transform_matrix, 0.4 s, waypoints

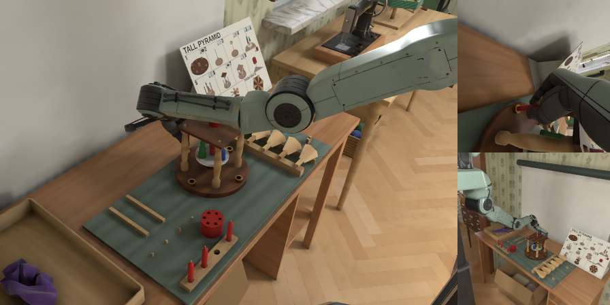R 725 96 93, -26 -34 -90, 72 -69 5, 1, tips 19 42 148, 21 70 150, 8 54 76, -14 51 68. Base. Camera 30 777 821, 48 -62 -62, -75 -66 8
matrix: 0.646 0.718 -0.261 0.725 0.635 -0.695 -0.338 0.096 -0.424 0.052 -0.904 0.093; gripper: 0.001; thumb: 0.019 0.042 0.148; index: 0.021 0.070 0.150; middle: 0.008 0.054 0.076; ring: -0.014 0.051 0.068
base: 0.000 0.000 0.000

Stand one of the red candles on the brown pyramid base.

matrix: 0.645 0.717 -0.263 0.725 0.635 -0.695 -0.337 0.096 -0.424 0.050 -0.904 0.098; gripper: 0.004; thumb: 0.020 0.039 0.148; index: 0.021 0.074 0.150; middle: 0.008 0.053 0.076
